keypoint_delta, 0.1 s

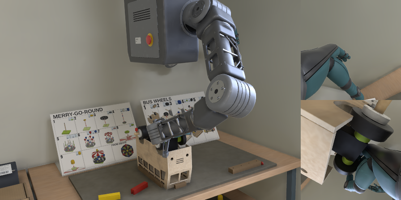R 131 374 1215, 88 17 45, -46 5 89, 10, tips 18 29 106, 18 65 108, 6 43 73, -10 41 64. L 406 37 1625, 0 100 0, -89 0 -45, 96, tips 15 12 123, 21 -106 124, 4 -106 125, -13 -107 122. Base. Camera 589, -1 19 98, 100 6 0

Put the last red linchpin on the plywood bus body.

R501487501505499490494501511t499490501i499509500m500500501r500500501 L500500500 B500500500
